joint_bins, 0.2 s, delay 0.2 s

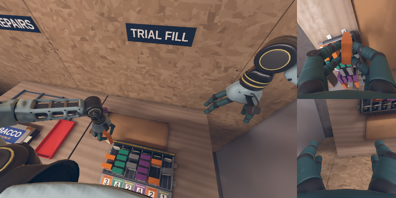R joints 99 50 -85 109 100 -99 -30, 441 -180 443, 0 0 -100, 0 100 0, 112, tips 19 -66 131, 19 66 131, -19 66 131, -19 -66 131. L joints 69 85 -101 128 -109 71 30, 305 322 205, -9 2 -100, 95 -29 -9, 17, tips 19 17 130, 19 -16 130, -19 -17 130, -19 17 130. Torso joints 938. Base. Head 17 49. Camera 128 24 786, 63 20 -75, 30 -95 0

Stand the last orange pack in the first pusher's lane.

128 128 128 128 128 128 128 255 128 128 128 128 128 128 128 128 128 128 128 128 124 124 128 133 126 129 161 5 128 128 128 128 128 128 128 128 128 128 128 128 128 128 128 128 128 128
